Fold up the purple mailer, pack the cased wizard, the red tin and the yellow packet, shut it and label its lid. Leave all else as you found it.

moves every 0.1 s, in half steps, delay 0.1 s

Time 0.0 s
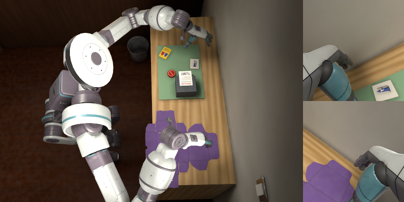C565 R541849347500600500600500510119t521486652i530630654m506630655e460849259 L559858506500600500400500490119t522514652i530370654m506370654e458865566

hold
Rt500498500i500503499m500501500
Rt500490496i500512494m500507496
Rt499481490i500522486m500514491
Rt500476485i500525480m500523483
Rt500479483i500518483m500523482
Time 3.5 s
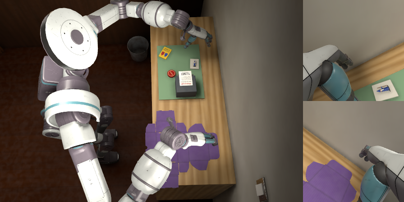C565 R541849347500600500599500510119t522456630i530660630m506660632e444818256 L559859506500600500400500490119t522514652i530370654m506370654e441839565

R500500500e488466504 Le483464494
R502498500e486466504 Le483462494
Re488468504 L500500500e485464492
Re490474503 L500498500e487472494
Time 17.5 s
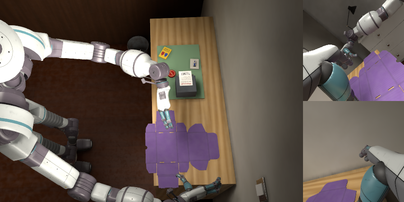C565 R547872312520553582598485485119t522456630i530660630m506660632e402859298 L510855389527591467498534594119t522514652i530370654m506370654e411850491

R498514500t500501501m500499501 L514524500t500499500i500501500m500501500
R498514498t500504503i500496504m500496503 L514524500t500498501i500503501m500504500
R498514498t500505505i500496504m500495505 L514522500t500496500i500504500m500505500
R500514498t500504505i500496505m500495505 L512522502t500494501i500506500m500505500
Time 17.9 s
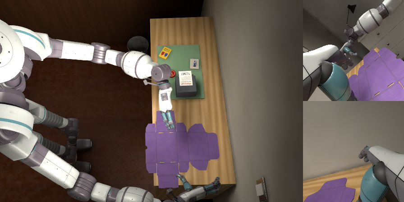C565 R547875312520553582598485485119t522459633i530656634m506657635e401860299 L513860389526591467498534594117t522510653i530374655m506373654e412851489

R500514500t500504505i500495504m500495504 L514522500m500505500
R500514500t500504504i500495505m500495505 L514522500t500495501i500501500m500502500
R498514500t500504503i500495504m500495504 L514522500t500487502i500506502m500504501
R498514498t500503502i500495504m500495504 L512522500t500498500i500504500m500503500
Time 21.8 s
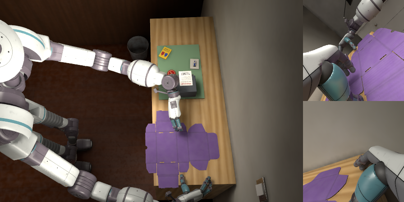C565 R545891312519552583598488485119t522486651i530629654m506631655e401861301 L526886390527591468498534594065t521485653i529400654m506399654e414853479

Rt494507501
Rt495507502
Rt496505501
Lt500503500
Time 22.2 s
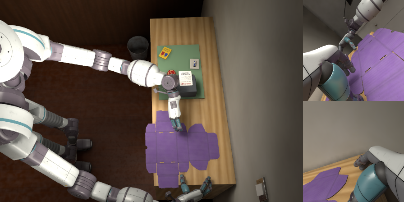C565 R544891311519552583598488485119t522488652i530629654m506631655e401861301 L526886390527591468498534594065t521485654i529400654m506399654e414853479

Rt493504500
R492502501t491504500 L494504499
R474498500497500496500 L479506493
R457498498497500494500t493503500 L464508491
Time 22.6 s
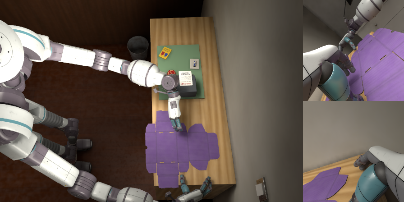C565 R544891311519553583598488485119t521489652i530629654m506631655e401861301 L525886389527591468498534594065t521485654i529400654m506399654e414854479

R447500497t495500499 L455506494t502502500
R445502499 L451506497t504502500
R447504499t497499499 L451504499t505501500
R456504500 L460504500t506501500
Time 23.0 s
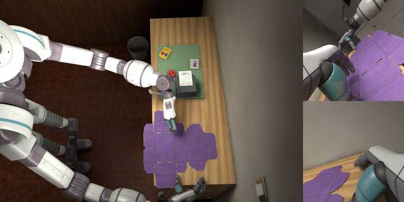C565 R535890311520553582598486485114t519496653i530629654m506631655e390867300 L517886388527591468498534594066t518486653i529400654m506399654e408857482

Rt499499500 L478506499
R492502501t499499500 Lt505501500
hold
R500504500 Lt505501500
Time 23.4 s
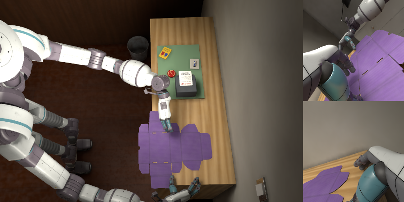C565 R529890311520553582598485485113t520496653i530629654m506631655e384870299 L512886388527591468498534594066t520486653i529400654m506399654e404859485

Rt500499500
hold
Lt504500501
hold
Lt505500501
hold
Rt500498499
hold
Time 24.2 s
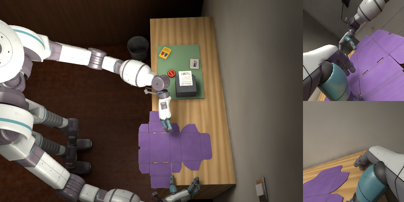C565 R529890311520553582598485485114t521496653i530629654m506631655e384870299 L512886389527591468498534594065t521485653i529400654m506399654e405859485

hold
Rt500499500
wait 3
Rt501500500
hold
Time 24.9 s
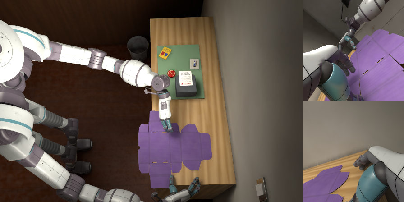C565 R529890311520553582598485485115t522494653i530629654m506631655e384870299 L512886389527591468498533594065t521485653i529400654m506399654e405859485

Rt500495500
Rt499493500
Lt504500500
Rt500496499
L497506496
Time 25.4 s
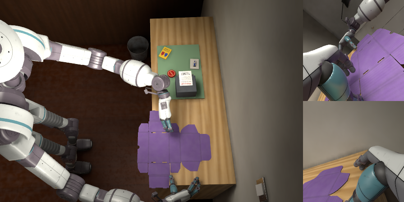C565 R529890311520553582598485485119t521488652i530629654m506631655e384870299 L512886389527591468498533594065t521485653i529400654m506399654e405859485

R514494500502498500500t500499500 L490496489500500502500t501496500i500504500m500503500
R536486499506494501500 L479478477504500501500t500495500m500505500
R552486497510488501500 L463470463510500501500t499498500i500501500m499500500
R556496494514482502500 L445478453514500500500t499492499i500504500m500502500
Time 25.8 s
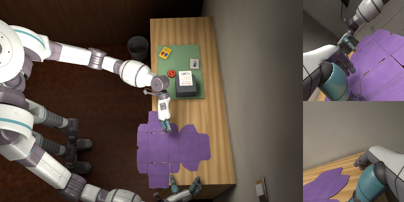C565 R532889311519552584598486487119t522486652i530629654m506631655e388868299 L510885387527591469498532595059t522482653i529403654m506402654e405859485

R550508495514480502500 L432494449516500502500t500499500i500501500
R546510496514480500500 L430500449516500502500t500496500i500503500m500502500
R538510497512482500500 L430500449516500500500t500502500i500499500
L424502446516502500500
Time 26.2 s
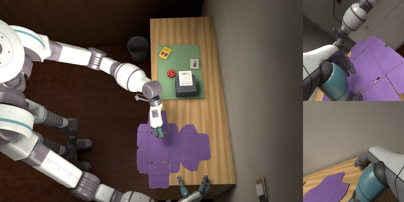C565 R542889310507542590599487499119t522486652i530629654m506631655e409854299 L498882377526594480498521598054t521478653i529405654m506404654e404859485

R506502499 L417504441516502502500t500502500
R496504499498500502500 L413504439518500502500
R500498498500500500500 L421506442518500502500
L453524466
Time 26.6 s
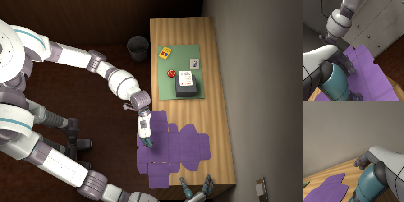C565 R544889310502539592599487503119t522486652i530629654m506631655e417846298 L480883365526596493498508600055t521480653i529404654m506404654e403862479

L482546488
L498548502
L500538502500500500500
L498532500
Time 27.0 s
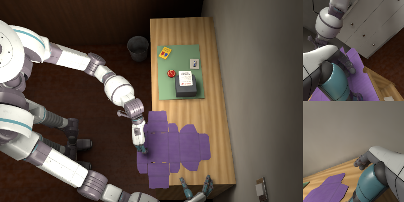C565 R544890310502539592599487503119t522486652i530629654m506631655e417846298 L476889362526597496498504600055t521480653i529404654m506404654e401864478

R499502506 L498532500
R498502533500494500500 L500520500
R496502559500488500500
R494500575500484500500
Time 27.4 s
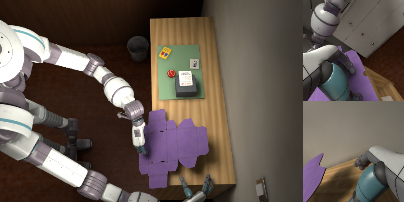C565 R544889312501539592599487504119t522486652i530629654m506631655e417847299 L476895362526597497498504600055t521480653i529404654m506404654e399865478

R494500575500484500500
R494500575500484500500
R494500574500484500500
R494502575500484500500 Lm500501501
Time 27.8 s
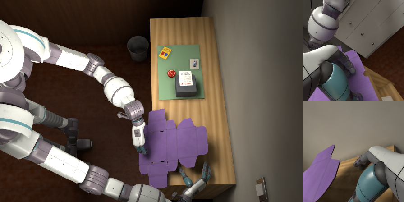C565 R542889327491539592598487515119t522486652i530629654m506631655e419848305 L476895362526596496498504600056t521480653i529404654m506404654e399865478

R495500567500486500500 L504498501
R498500543 L510480503
R500500514500496500500 L523466503500500498500
L551462505499500494500
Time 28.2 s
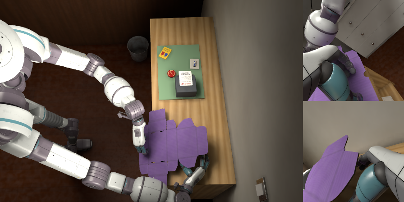C565 R541889341483539590596487524119t522486652i530629654m506631655e421848311 L476894362526597496498504600055t521480653i529404654m506404655e399865478

L578470507499500492500
L594472511499500490500
L590478510499498490500m500500499
L568496509
